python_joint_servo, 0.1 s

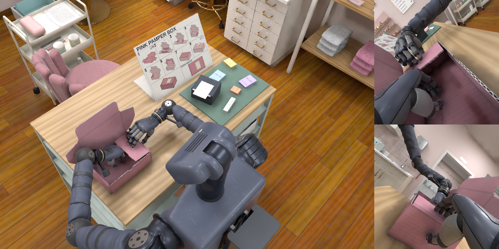R joints 29 22 -16 66 107 -85 -88, 533 -115 914, 1 70 -72, 0 72 70, 52, tips 15 14 125, 21 80 125, 4 82 126, -13 80 121, -27 82 109. L joints 51 18 -62 68 88 -62 -60, 549 -8 859, 1 -12 -99, 3 99 -12, 12, tips 15 -33 123, 21 -61 125, 4 -60 126, -13 -61 122, -27 -63 109. Torso joints 752. Base. Camera -181 371 2233, 39 -44 -81, -72 -69 3
right.servo_j([0.511, 0.375, -0.273, 1.146, 1.869, -1.486, -1.542])
right.gripper.move(0.052)
right.move_thumb(0.015, 0.014, 0.125)
right.move_index(0.021, 0.080, 0.125)
right.move_middle(0.004, 0.082, 0.126)
right.move_ring(-0.013, 0.080, 0.121)
right.move_little(-0.027, 0.082, 0.109)
left.servo_j([0.898, 0.317, -1.078, 1.195, 1.531, -1.077, -1.050])
left.gripper.move(0.012)
left.move_thumb(0.015, -0.033, 0.123)
left.move_index(0.021, -0.061, 0.125)
left.move_middle(0.004, -0.060, 0.126)
left.move_ring(-0.013, -0.061, 0.122)
left.move_little(-0.027, -0.063, 0.109)
torso.move(0.752)
base.move(0.000, 0.000, 0.000)

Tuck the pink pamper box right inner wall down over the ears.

right.servo_j([0.521, 0.369, -0.276, 1.122, 1.867, -1.490, -1.551])
right.gripper.move(0.051)
right.move_thumb(0.016, 0.014, 0.124)
right.move_middle(0.004, 0.080, 0.126)
right.move_ring(-0.013, 0.079, 0.122)
right.move_little(-0.028, 0.082, 0.109)
left.servo_j([0.883, 0.305, -1.077, 1.160, 1.542, -1.070, -1.085])
left.gripper.move(0.013)
left.move_thumb(0.016, -0.034, 0.123)
left.move_index(0.021, -0.059, 0.124)
left.move_middle(0.004, -0.059, 0.125)
left.move_ring(-0.013, -0.062, 0.122)
left.move_little(-0.027, -0.064, 0.109)
torso.move(0.751)
